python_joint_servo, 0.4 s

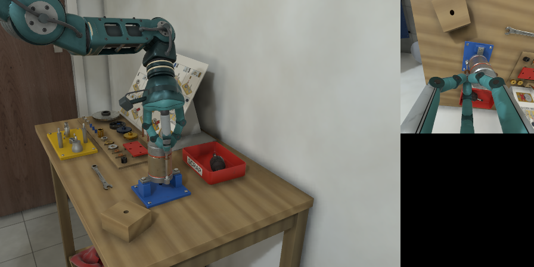R joints -7 40 46 -34 -104 -60, 564 -6 151, 6 0 -100, 44 90 2, 5, tips 0 -11 151, 9 5 151, -9 5 151. Torso joints 839. Base. Camera 187 -659 494, 54 75 -39, 81 -58 2
arm.servo_j([-0.115, 0.704, 0.797, -0.601, -1.820, -1.042])
arm.gripper.move(0.005)
arm.move_thumb(0.000, -0.011, 0.151)
arm.move_index(0.009, 0.005, 0.151)
arm.move_middle(-0.009, 0.005, 0.151)
torso.move(0.839)
base.move(0.000, 0.000, 0.000)

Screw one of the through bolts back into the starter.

arm.servo_j([-0.095, 0.722, 0.802, -0.513, -1.933, -0.846])
arm.gripper.move(0.006)
arm.move_thumb(0.000, -0.012, 0.152)
arm.move_index(0.010, 0.005, 0.151)
arm.move_middle(-0.010, 0.005, 0.151)
